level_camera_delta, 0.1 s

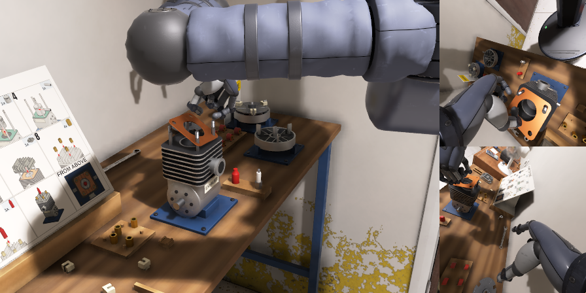R -113 288 1237, 0 100 0, -69 0 -73, 96, tips 15 -12 123, 24 104 125, 7 106 125, -10 40 66, -21 39 59. L -37 369 938, -51 86 -4, -69 -44 -57, 18, tips 17 -24 106, 17 -71 108, 6 -44 75, -10 -40 66, -22 -39 60. Base. Camera 1380, -1 42 91, 100 1 0

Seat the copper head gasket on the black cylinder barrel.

R500500500t500500500i500502499m500500500r500500500l500500500 L500513499499501502500t500499500i499500500m500500500r500500500l501500500 B500500500
